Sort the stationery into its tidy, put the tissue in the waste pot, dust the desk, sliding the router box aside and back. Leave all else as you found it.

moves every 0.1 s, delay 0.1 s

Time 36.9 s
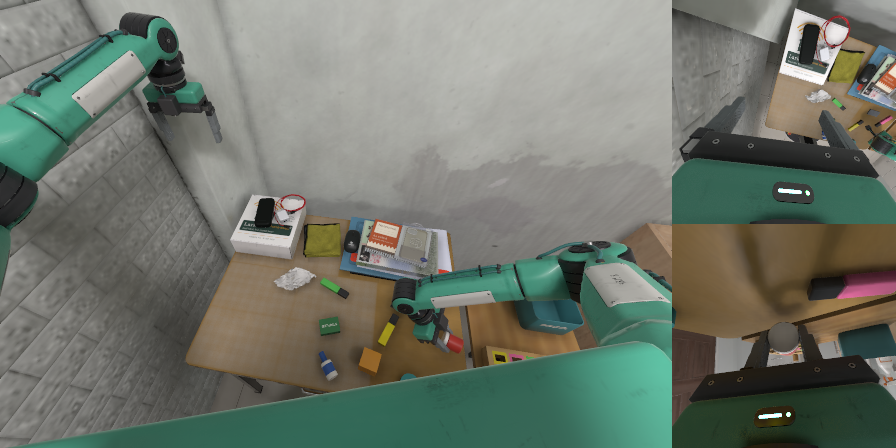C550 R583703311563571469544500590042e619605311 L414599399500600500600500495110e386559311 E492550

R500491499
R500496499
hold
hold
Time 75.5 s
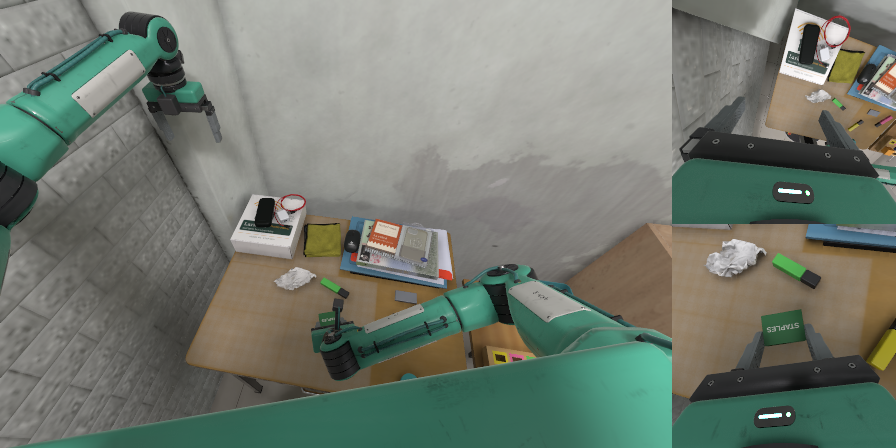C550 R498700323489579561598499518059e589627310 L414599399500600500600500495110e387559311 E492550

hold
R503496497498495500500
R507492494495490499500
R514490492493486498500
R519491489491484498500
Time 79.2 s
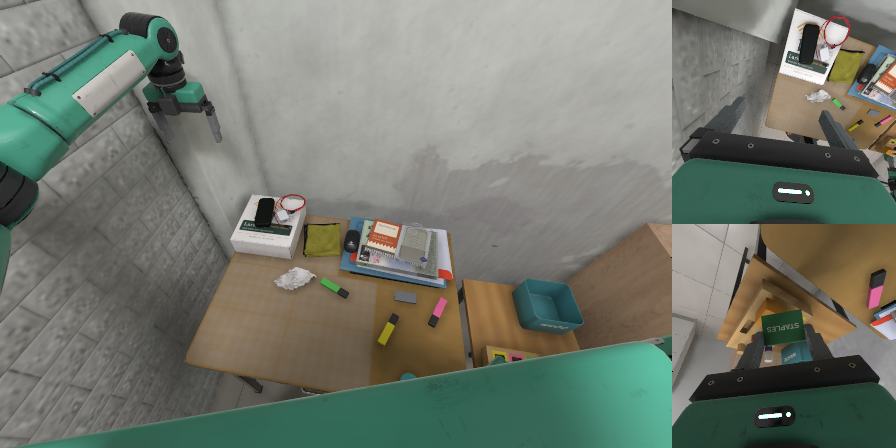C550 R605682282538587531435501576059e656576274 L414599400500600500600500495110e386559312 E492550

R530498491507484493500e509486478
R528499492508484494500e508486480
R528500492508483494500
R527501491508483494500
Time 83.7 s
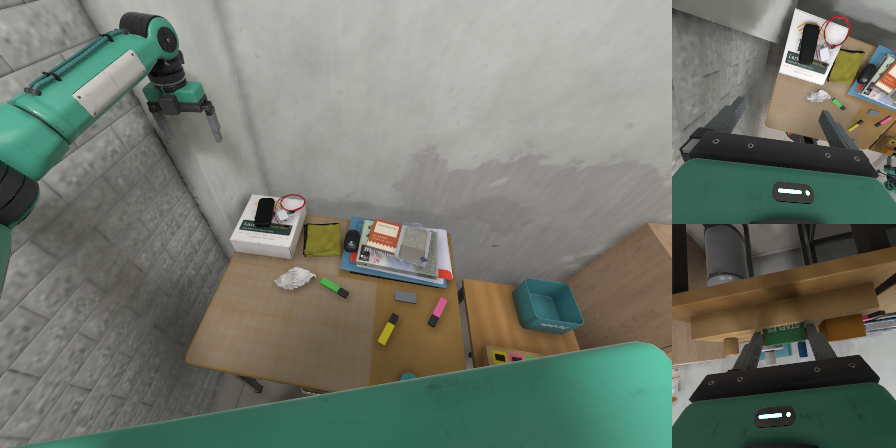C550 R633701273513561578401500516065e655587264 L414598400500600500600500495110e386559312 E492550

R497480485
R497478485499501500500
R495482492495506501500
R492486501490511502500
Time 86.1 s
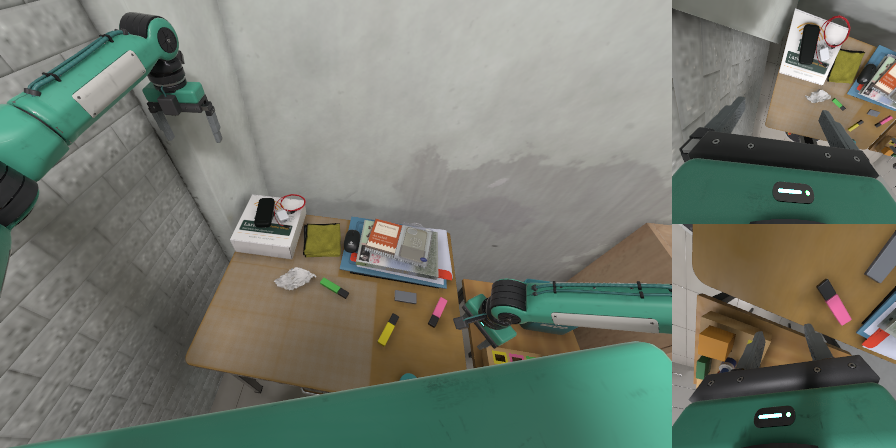C550 R592691315498600499462500593059e653577279 L414599400500600500600500495110e386559312 E492550

R476502529496514512500
R476502528497514512500
R476501529498514513500
R476501529499514513500
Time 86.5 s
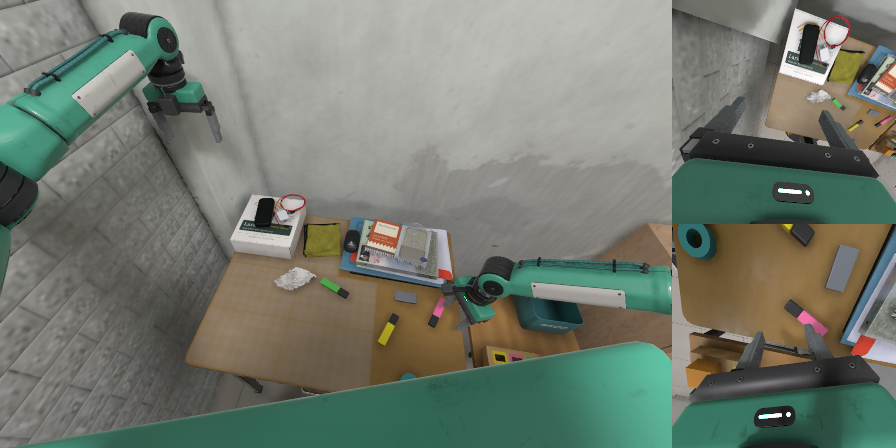C550 R582693327480598496482500598059e650582285 L414599399500600500600500495110e386559311 E492550

R477502530499514513500e489511515
R477503529500514512500
R479503529501514512500
R481504525501512511500
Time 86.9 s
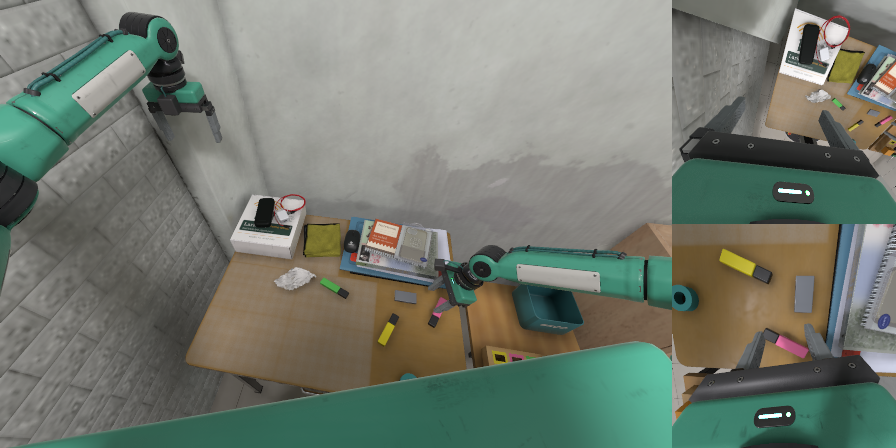C550 R571695341460592502505500600059e646587289 L414599399500600500600500495110e386559311 E492550

R485505519501510509500
R490505512501507506500
R494504506501504504500
R497502503501502502500
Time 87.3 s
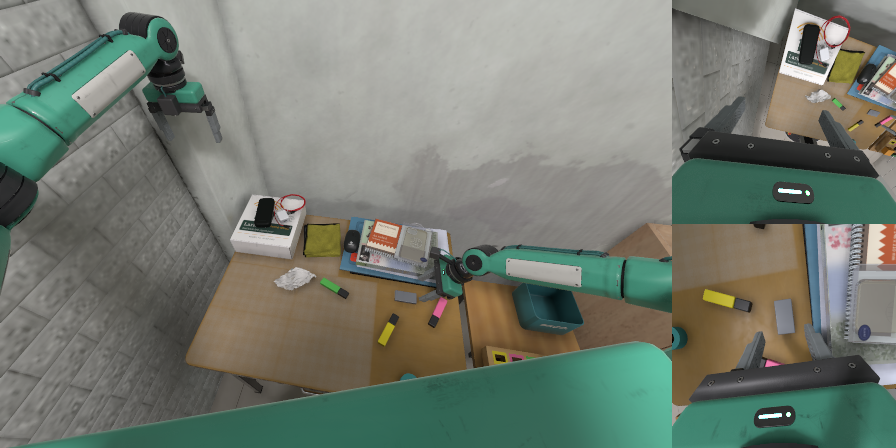C550 R567697348452587507515500599059e644591291 L414599399500600500600500495110e386559311 E492550

R499501501
R499501500
R499501499500501500500
hold
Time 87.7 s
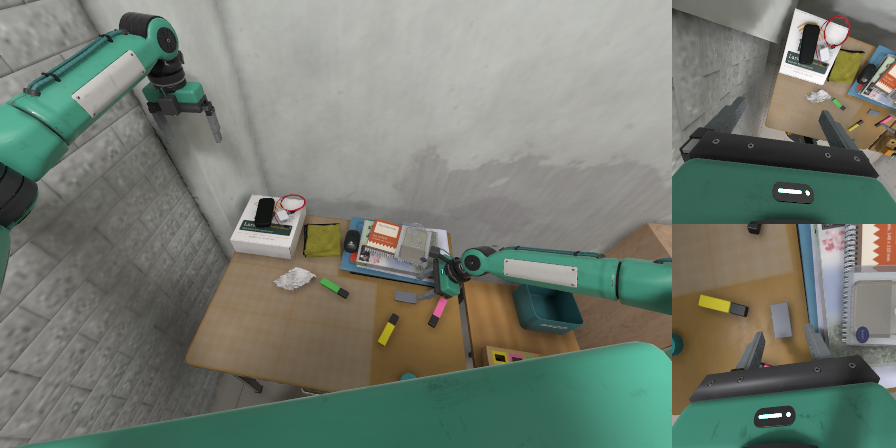C550 R567698348451587508516500599059e643592291 L414599399500600500600500495110e386559311 E492550

hold
hold
R497505497
R495512496
R493518496
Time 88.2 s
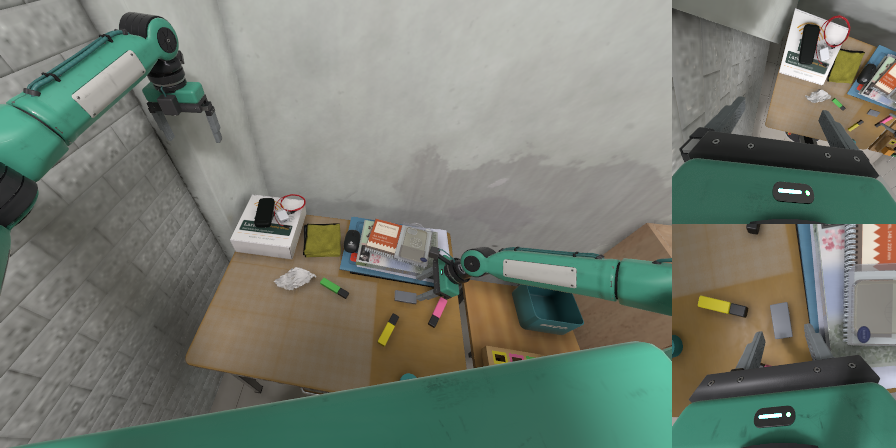C550 R566700348451587508517500599059e642593291 L414599399500600500600500495110e386559311 E492550

R494518498
R494518498
R495516499
R495515500e490510507
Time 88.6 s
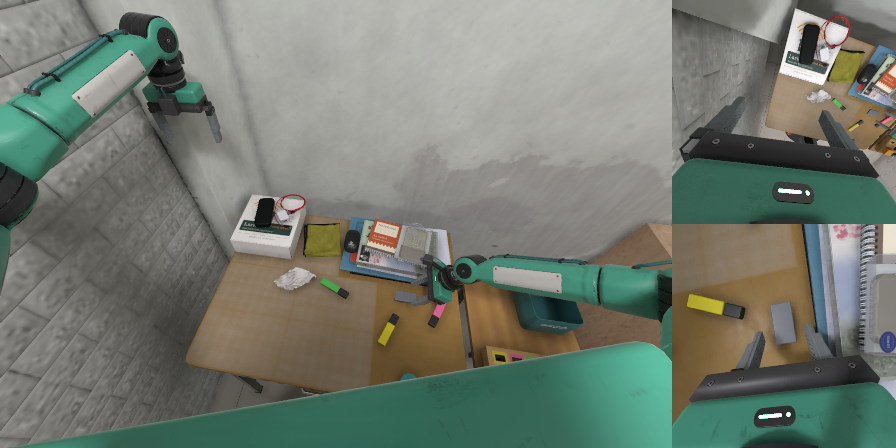C550 R564708347451587508517500599059e639599293 L414599399500600500600500495110e386559311 E492550

R496512500
R497507500
hold
R500499499
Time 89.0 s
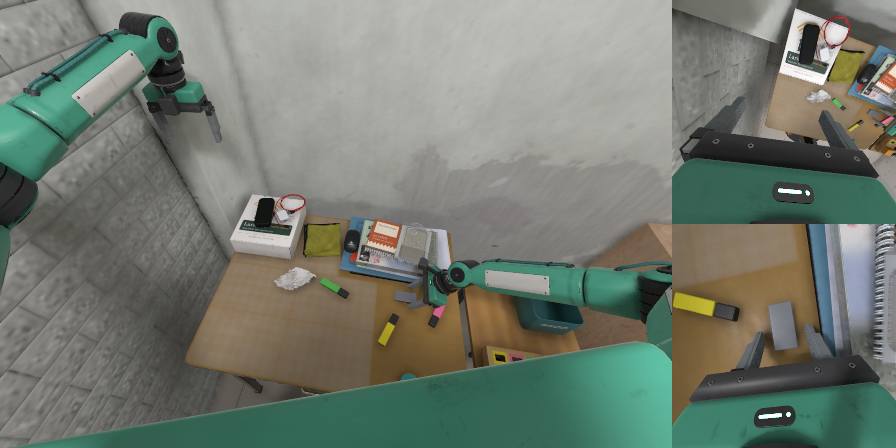C550 R562712347451587508517500599059e637601294 L414599399500600500600500495110e386559311 E492550

R500499499500500500467
R500499499
hold
hold
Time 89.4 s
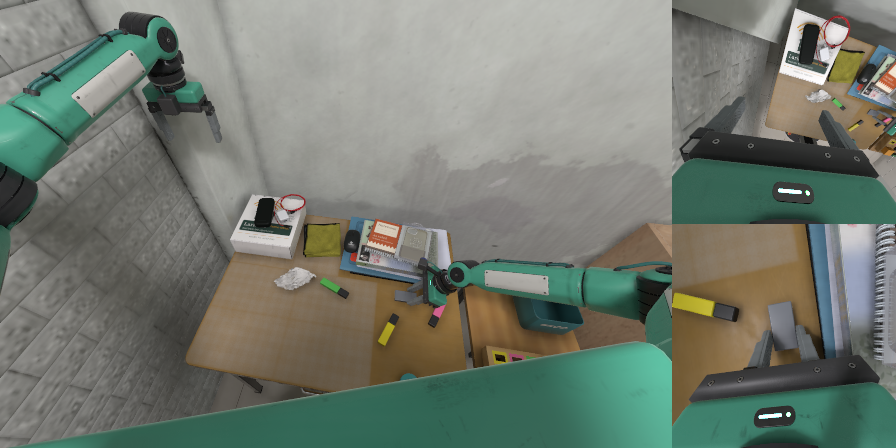C550 R562712348451587508517500599035e637601294 L414599399500600500600500495110e386559311 E492550

R500498499
R500492499
R500486499
R499480499
R499477499
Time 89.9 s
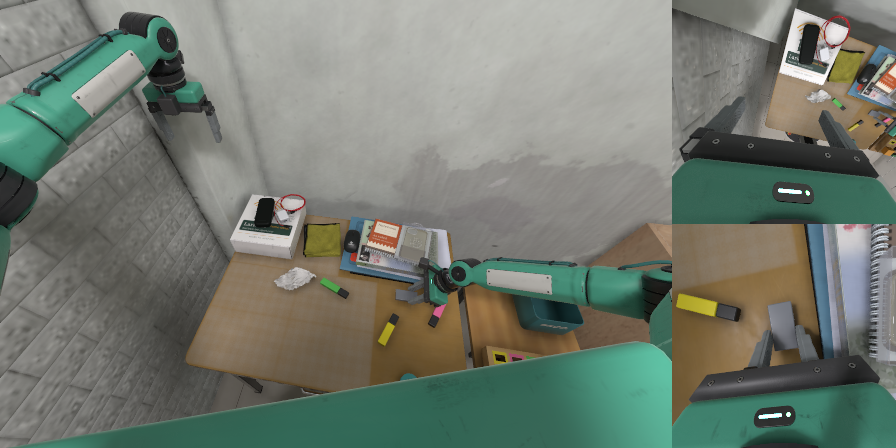C550 R562709347451587508517500599035e639598293 L414599399500600500600500495110e386559311 E492550

R499478499
R499483498
R499491499
R499496499
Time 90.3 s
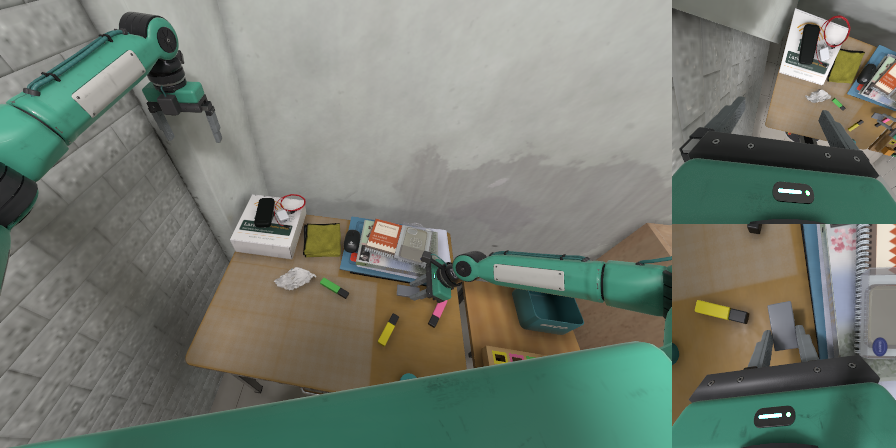C550 R562701347451587508517500599035e641594293 L414599399500600500600500495110e386559311 E492550

hold
hold
R505496497500496497500
R512492494499492493500
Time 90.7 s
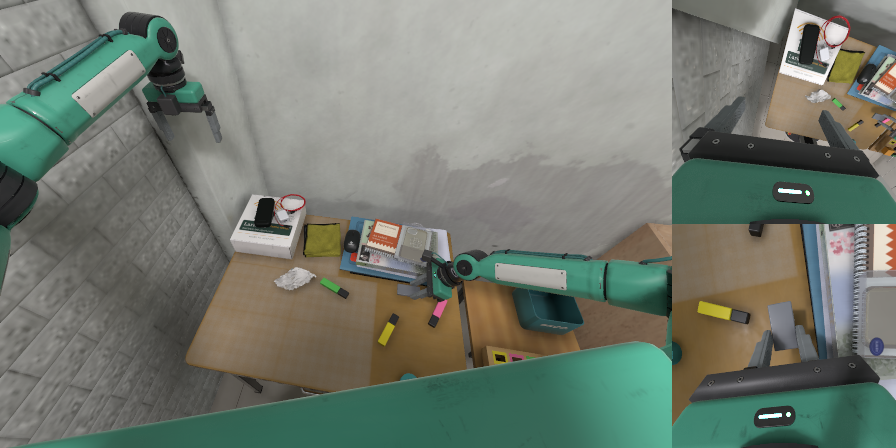C550 R563700347452587507515500599035e641594293 L414599399500600500600500495110e386559311 E492550

R522490490499489489500
R529490486499488487500
R534492483500487486500
R535492482501486486500e508483497
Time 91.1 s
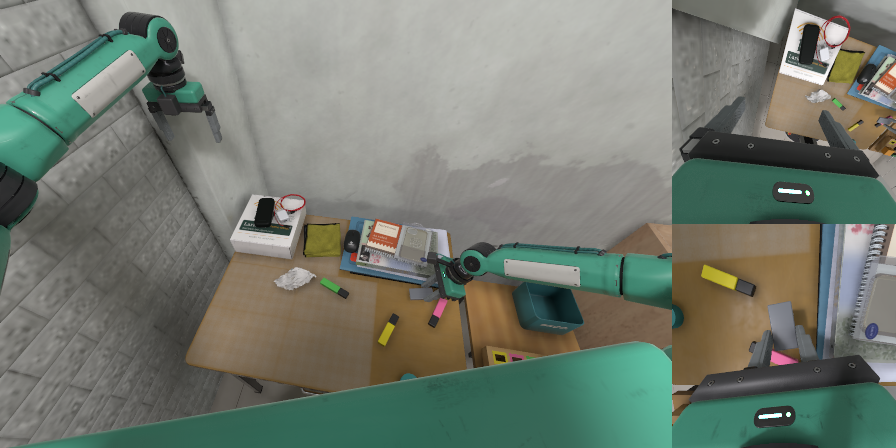C550 R576696341470595499496500600035e645587291 L414599399500600500600500495110e386559311 E492550

R535493482501486486500
R536493483502486485500
R536494481502486485500
R535493481503487486500
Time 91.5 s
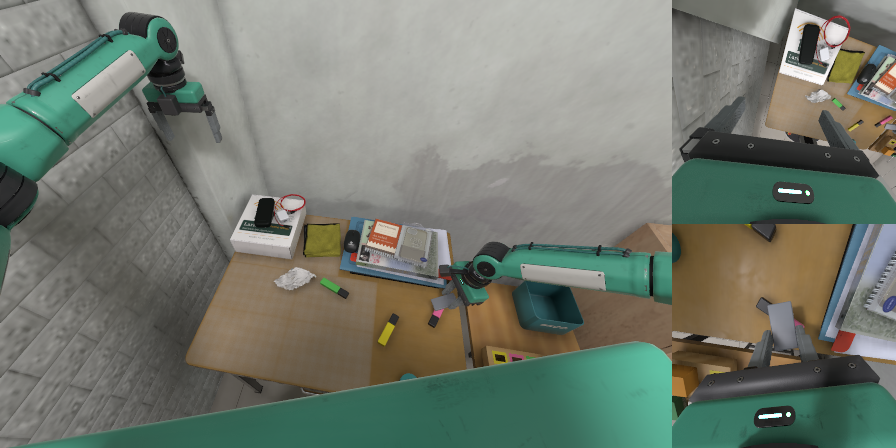C550 R592694334491600497475500597035e649581287 L414599399500600500600500495110e386559311 E492550

R535493482504487487500
R536493482505486487500
R536494482505486487500
R536494483505487487500
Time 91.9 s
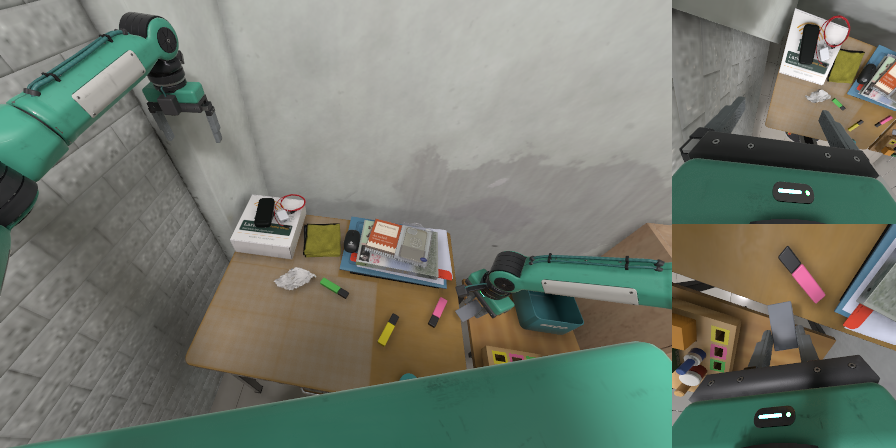C550 R605692328507600503459500591035e654575280 L414599399500600500600500495110e386559312 E492550

R536493484506487487500
R537492484507487487500
R537492484508487488500
R538492485509487489500
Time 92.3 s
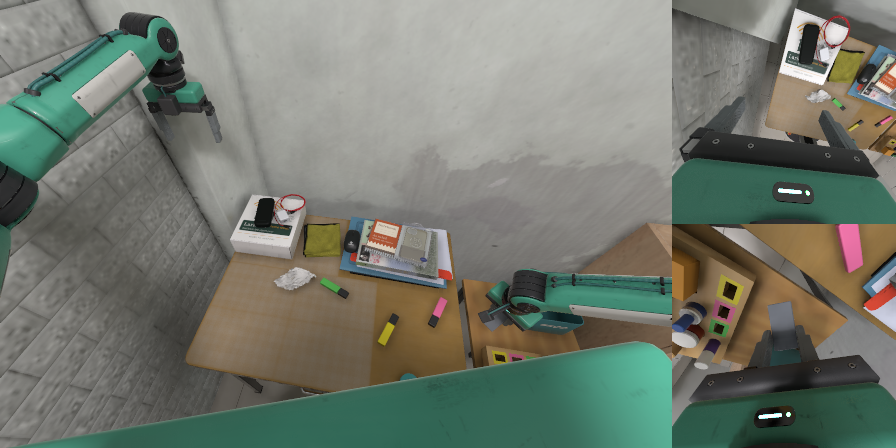C550 R621689322523596515442501582035e658569272 L414599399500600500600500495110e386559312 E492550

R538492485509486489500
R537493485509487489500
R536493485510487490500
R536493485511487490500
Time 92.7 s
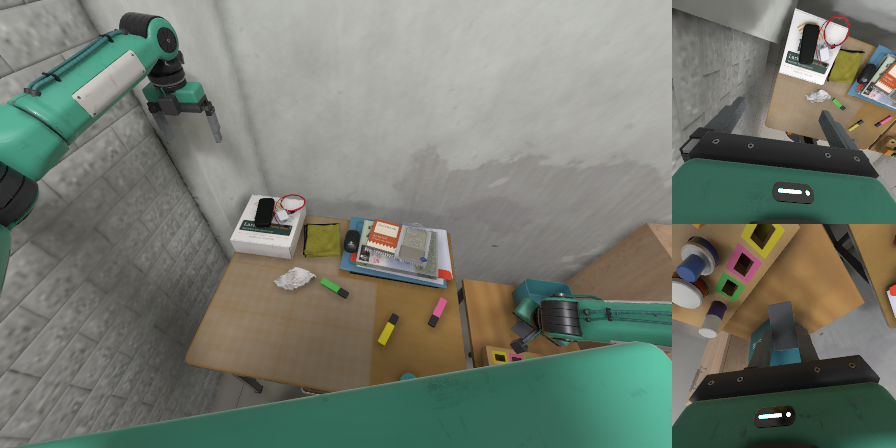C550 R636686316532589533428501569035e660562263 L414599400500600500600500495110e386559312 E492550

R535493484511486491500
R533493483512486491500
R531493482512487492500
R528494481512486493500
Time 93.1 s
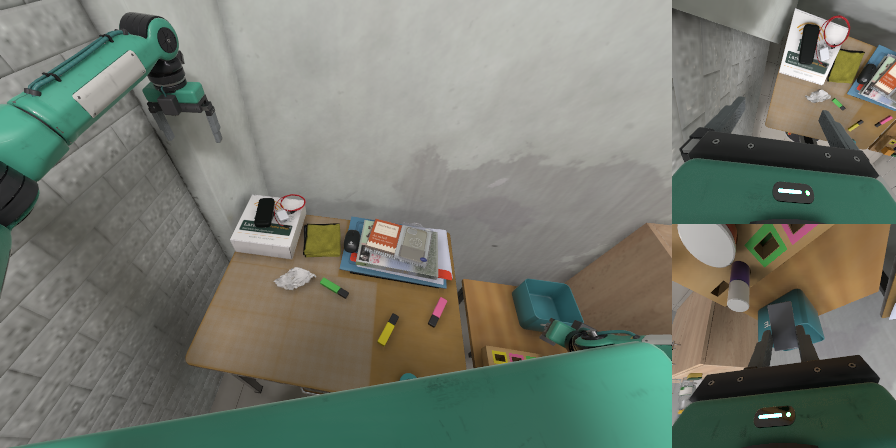C550 R651683310534577554415501553035e661556257 L414599400500600500600500495110e386559312 E492550

R525496480512486493500
R521497478512486494500
R516499478512486495500
R512501476512485495500
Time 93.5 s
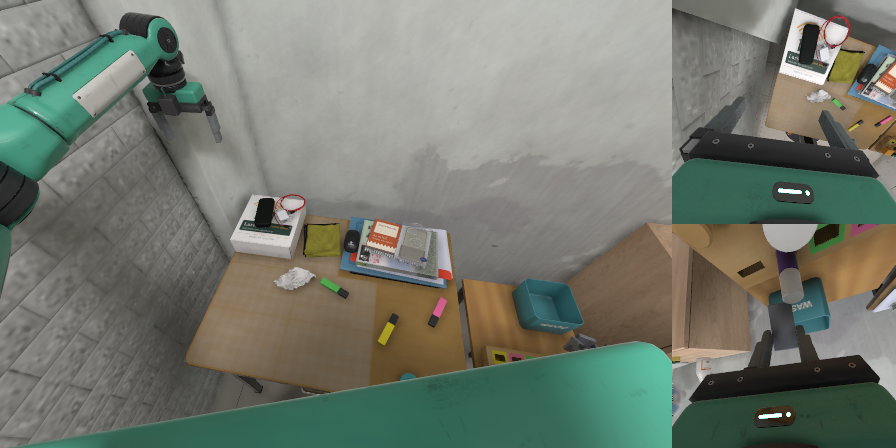C550 R660682301527564572406500535035e661556257 L414599400500600500600500495110e386559312 E492550

R506506476512486496500
R502510477512487497500
R499513484508491498500
R498513492504496499500
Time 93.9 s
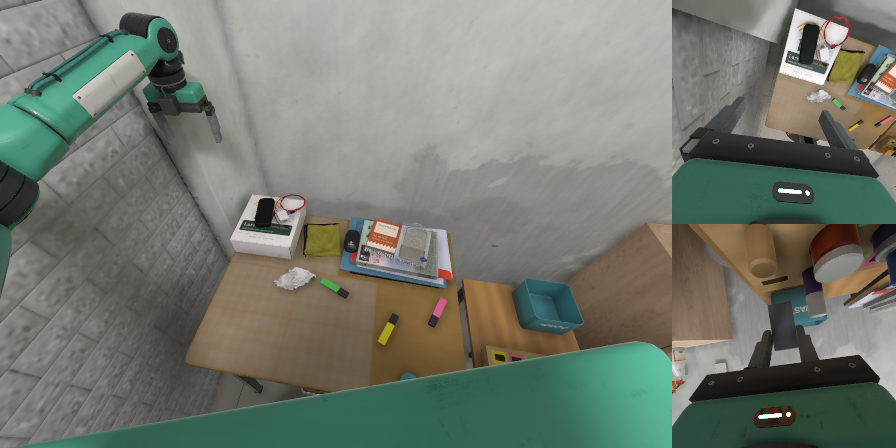C550 R661687292515551585401500517035e660567261 L414599400500600500600500495110e386559312 E492550

R499510497
R499507499
R499504499
hold
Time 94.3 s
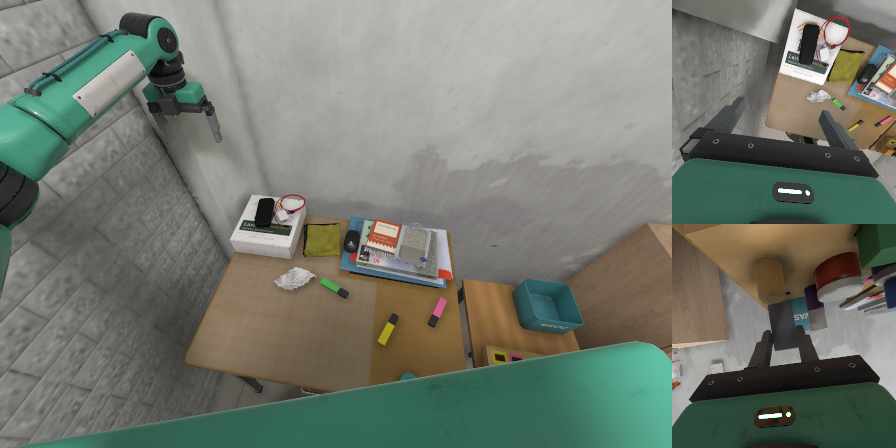C550 R661690292514550585401500516035e659572263 L414599400500600500600500495110e386559312 E492550

R500500499
hold
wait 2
R499502499501499500500
R499506498
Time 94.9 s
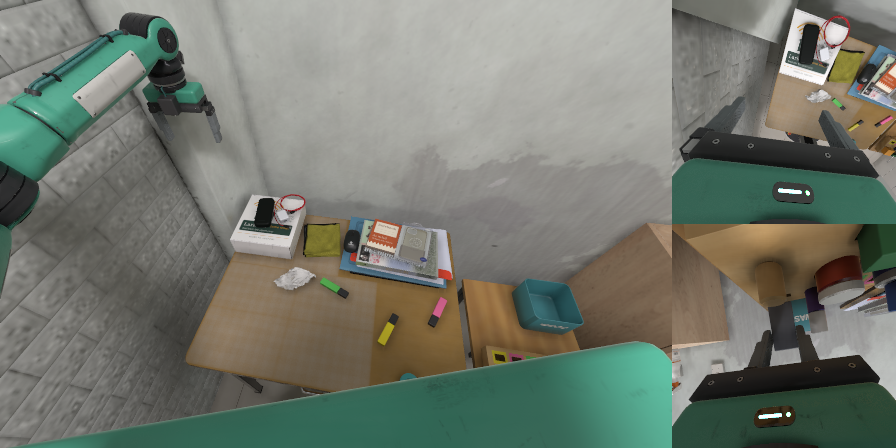C550 R661691292514550585401500516035e659573263 L414599400500600500600500495110e386559312 E492550

R499506498500499500500
R500504499
R499503500
R499504499
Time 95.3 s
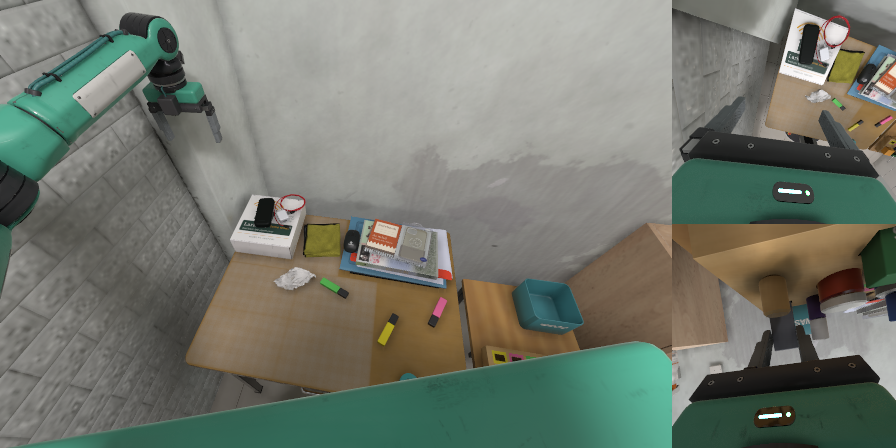C550 R661694292513550586401500515035e658576264 L414599400500600500600500495110e386559312 E492550

R499508499
R499511499
R500512499
R499511499
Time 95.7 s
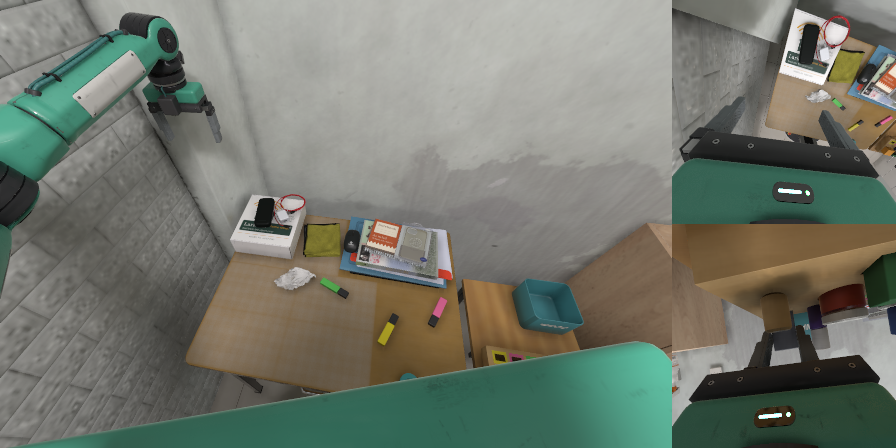C550 R661699292513550586401500515035e657580265 L414599400500600500600500495110e386559312 E492550

R500506499
R499502499
hold
hold
R499499499500500500510
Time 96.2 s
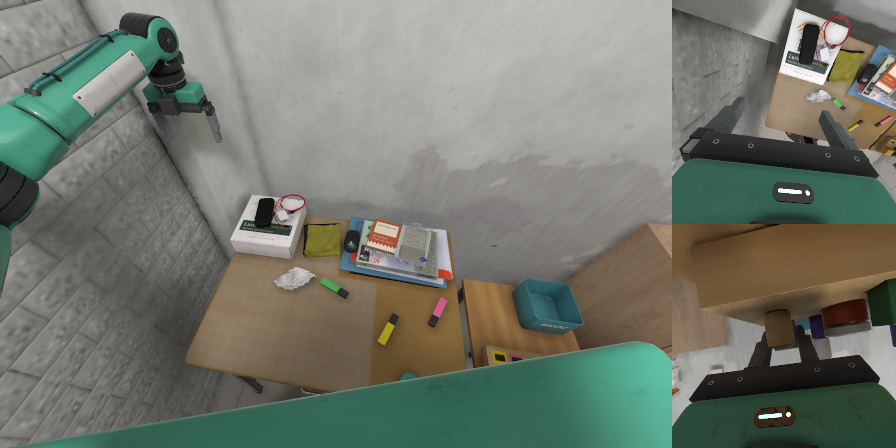C550 R661700292513550586401500515035e656582265 L414599400500600500600500495110e386559312 E492550

R499499499500500500506
hold
hold
R500498498
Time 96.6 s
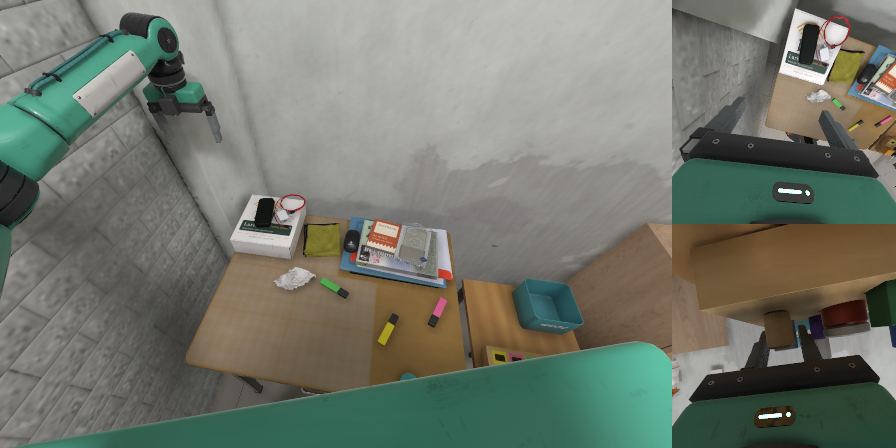C550 R661700292513550586401500515041e656582265 L414599400500600500600500495110e386559312 E492550

R499492494
R498486488
R497481484
R494479483500500500500
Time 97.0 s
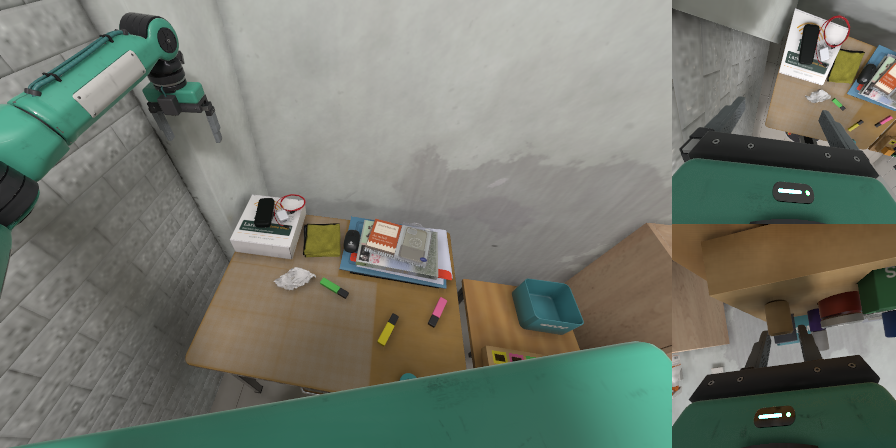C550 R661695288513550586401500515041e658578263 L414599400500600500600500495110e386559312 E492550

R485476488499502501500
R474475496497505501500
R463478507496507501500
R455482516496507501503
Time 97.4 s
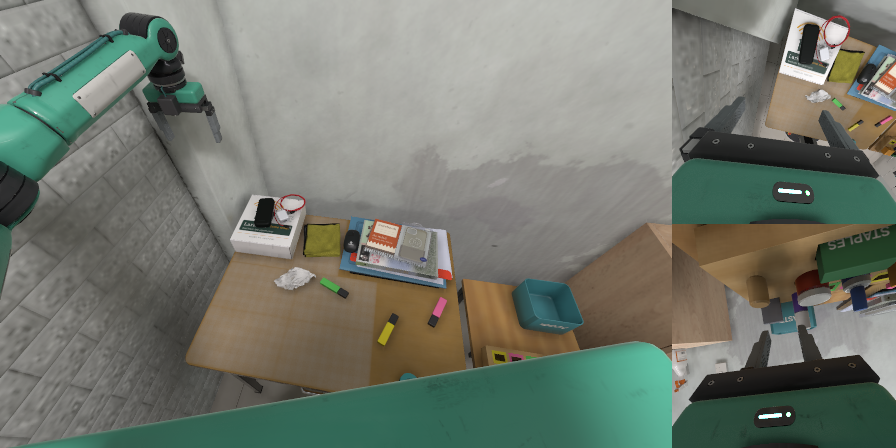C550 R651686286519553582402500522041e660569261 L413599400500600500600500495110e386559312 E492550

R452487522497507501500
R453492525496506501500
R454496527496506502500
R455498528497506502500
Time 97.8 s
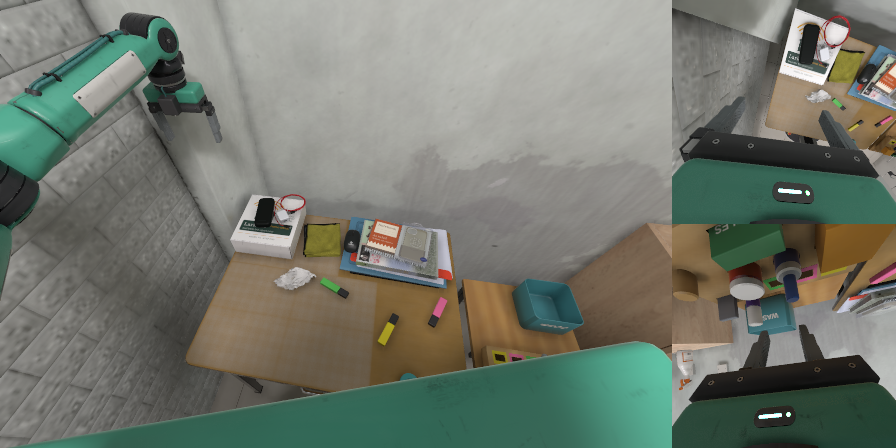C550 R632683297526558577405500532044e660569263 L414599400500600500600500495110e387559312 E492550

R454501528497506501500
R454503529497506501500
R454505529496507502503
R455506529497507502500
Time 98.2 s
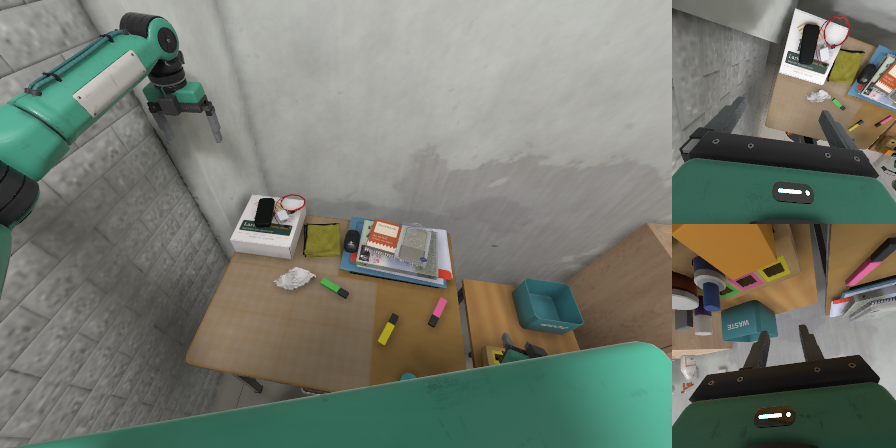C550 R613684309532563571409500541044e656580270 L414599400500600500600500495110e386559312 E492550

R456508529497506502500
R456510528497506502500e477534531
R456511528497506502500
R456512527497506501500
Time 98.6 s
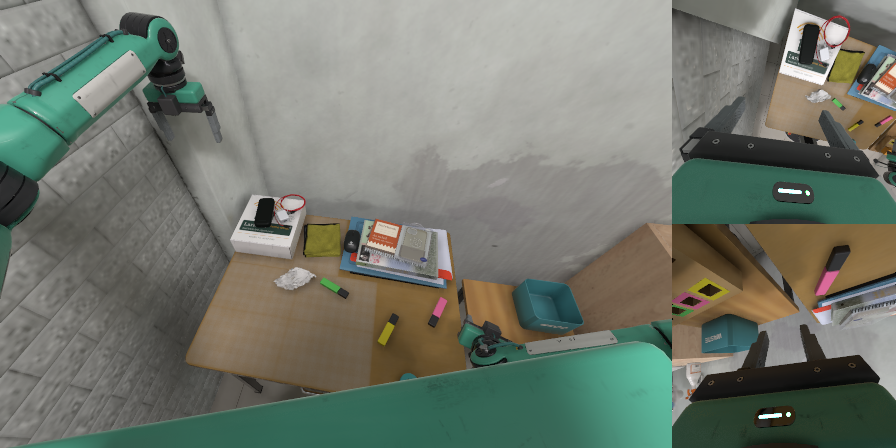C550 R595689322536567565413500549047e647594281 L414599400500600500600500495110e386559312 E492550

R461514524497506501500
R466515521497505502500
R477513514498504502500
R486511508499503501500
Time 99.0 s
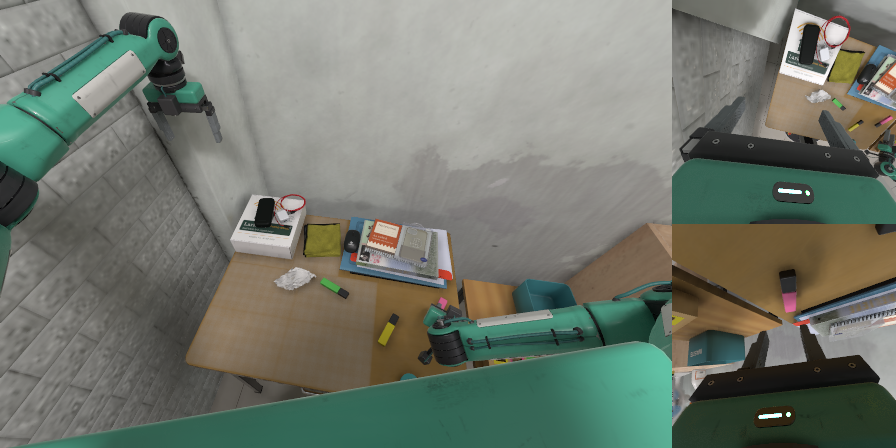C550 R581695330540570559417500556047e636605290 L414599399500600500600500495110e387559311 E492550

R493508503
R497506501
R499503500
R499502499
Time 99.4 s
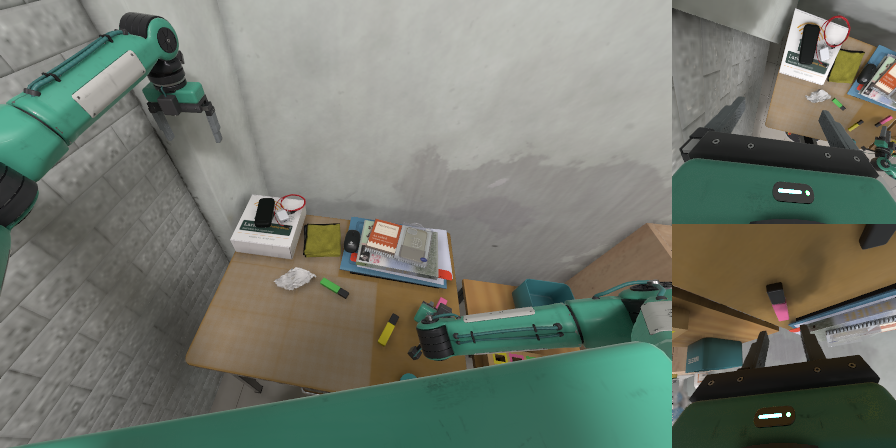C550 R580698332540570559418500557047e634608291 L414599399500600500600500495110e386559312 E492550

hold
hold
hold
R501505499
R502512500
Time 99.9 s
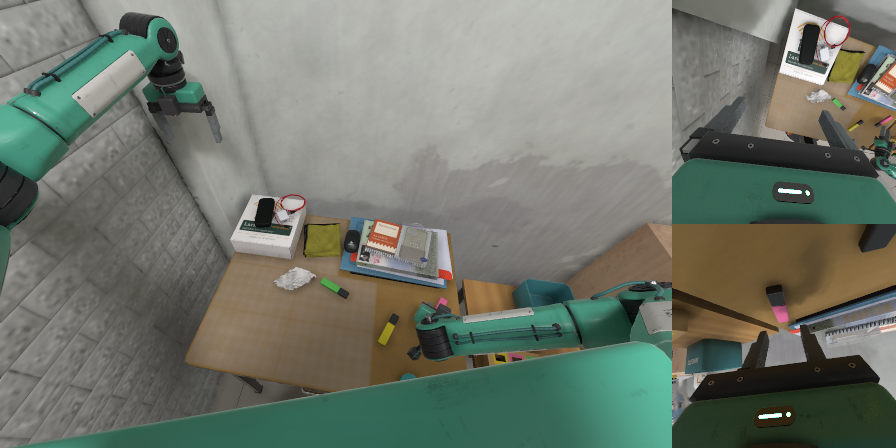C550 R579699332540570559418500557047e633609291 L414599399500600500600500495110e387559312 E492550

R503517501
R504517502500501500500
R503516503
R503514504
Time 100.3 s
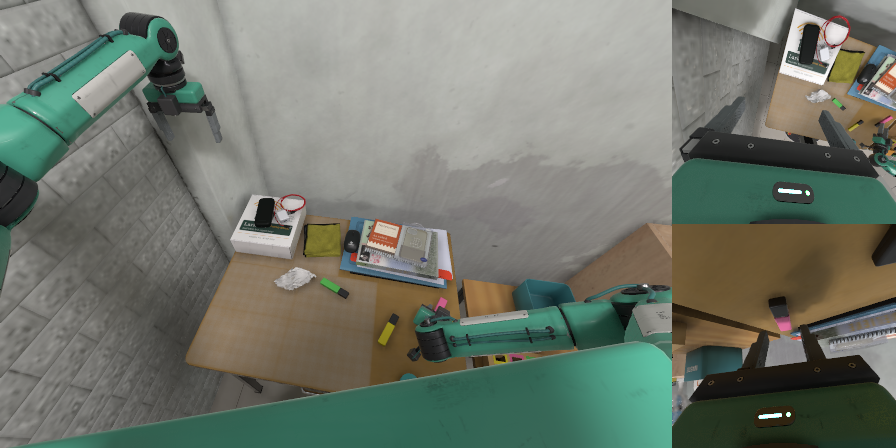C550 R581706333541570558418500557047e631612291 L414599399500600500600500495110e386559312 E492550

R503512504
R503511503
R502506502
hold
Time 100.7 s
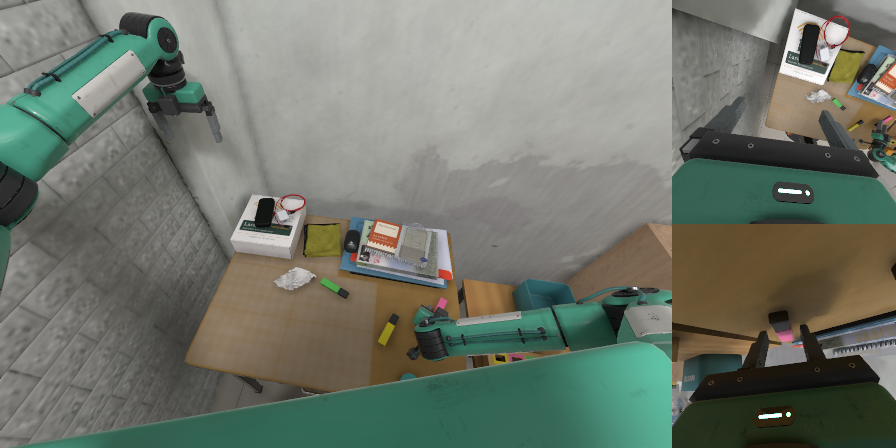C550 R582711334541570558418500557047e630613291 L414599399500600500600500495110e386559312 E492550

hold
R499499499500500500467
hold
hold
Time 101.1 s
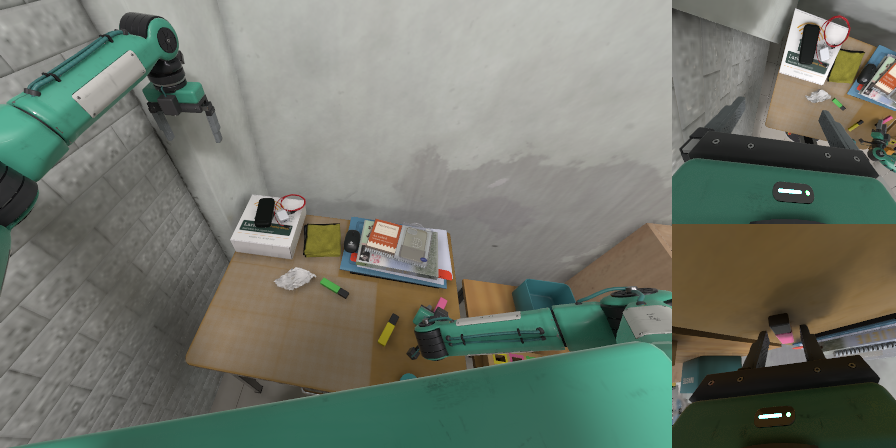C550 R582711335541570558418500557026e630613291 L414599399500600500600500495110e386559312 E492550

R500499499
R500498499
R500493499
R500487499e504492504
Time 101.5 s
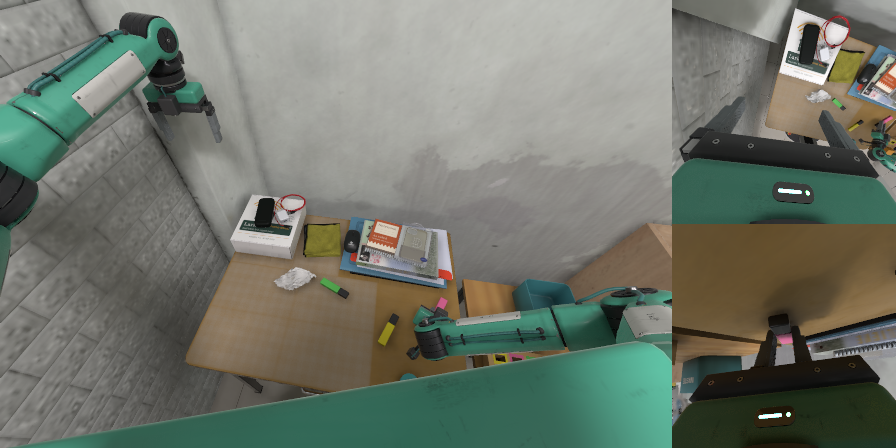C550 R582711335541570558418500557023e630613291 L414599399500600500600500495110e386559311 E492550

R500480499
R500477499
R500479499500500500500
R500484499
